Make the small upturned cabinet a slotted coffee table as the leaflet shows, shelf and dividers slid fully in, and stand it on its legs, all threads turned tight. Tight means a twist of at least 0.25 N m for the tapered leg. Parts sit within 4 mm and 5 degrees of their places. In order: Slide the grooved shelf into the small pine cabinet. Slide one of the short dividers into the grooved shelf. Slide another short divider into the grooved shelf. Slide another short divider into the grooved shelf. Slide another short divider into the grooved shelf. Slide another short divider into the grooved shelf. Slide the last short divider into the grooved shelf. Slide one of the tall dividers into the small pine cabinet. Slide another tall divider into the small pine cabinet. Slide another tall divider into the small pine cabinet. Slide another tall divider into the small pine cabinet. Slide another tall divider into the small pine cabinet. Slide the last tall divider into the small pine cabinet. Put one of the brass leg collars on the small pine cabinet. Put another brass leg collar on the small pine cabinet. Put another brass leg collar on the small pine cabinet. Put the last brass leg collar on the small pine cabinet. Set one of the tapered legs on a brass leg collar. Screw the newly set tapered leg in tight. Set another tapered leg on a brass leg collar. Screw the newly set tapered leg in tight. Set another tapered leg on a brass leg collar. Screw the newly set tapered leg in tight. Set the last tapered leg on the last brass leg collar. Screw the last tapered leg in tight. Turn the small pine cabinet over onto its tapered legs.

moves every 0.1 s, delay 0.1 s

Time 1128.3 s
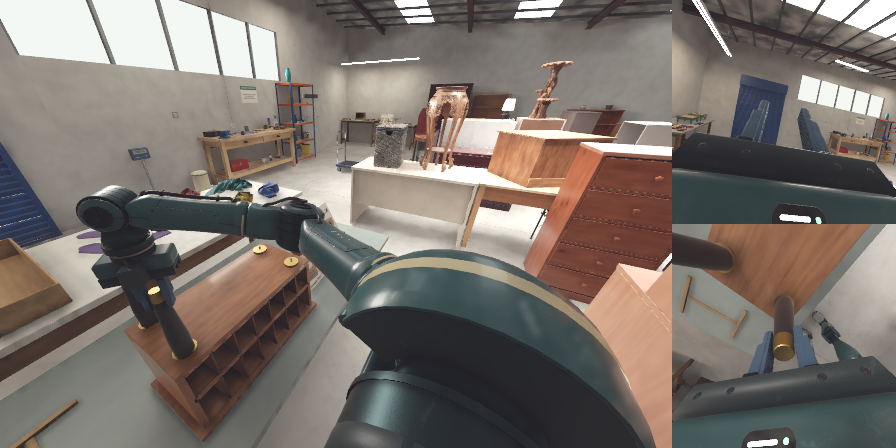C529 R411593332499600500594501533027e484552344 L361497232428454551558500581042e405550134 E440529

R500501501500481500526
R500501501500459500500
R500501500500450500500
R500499500500449500500
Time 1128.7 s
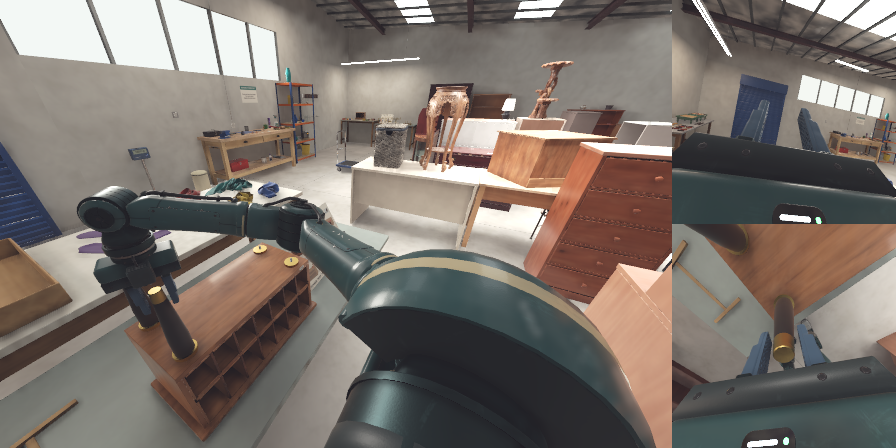C529 R411593332499600499568501574046e484552344 L361497232428454551558500581042e405550134 E440529

R500499500501449500500e502496501
R500500500501449500500
R499500500500449500500
R499500500500449500500
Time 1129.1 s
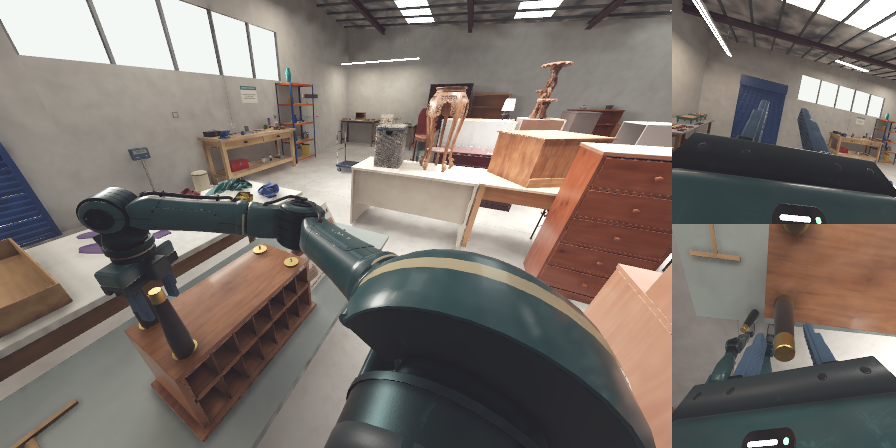C529 R411593332499600500497500600053e484551344 L361498232428454551558500581042e405550134 E440529

R500500500500449500500e500494501
R501500500500448500500
R500500501500448500500
R500500500500452500500
